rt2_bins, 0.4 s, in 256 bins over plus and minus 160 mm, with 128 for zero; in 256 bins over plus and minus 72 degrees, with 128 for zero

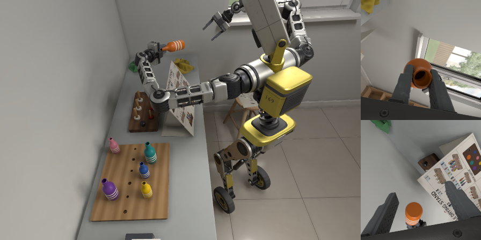R 558 -37 394, 32 67 -67, -70 -31 -64, 72. L 545 284 400, 50 -85 -19, 13 -15 98, 24. Base. Camera -495 751 1003, 61 -32 -73, -51 -86 -5

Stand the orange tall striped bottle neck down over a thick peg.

0 142 176 138 153 121 119 88 154 82 136 115 118 118 254 128 128 128
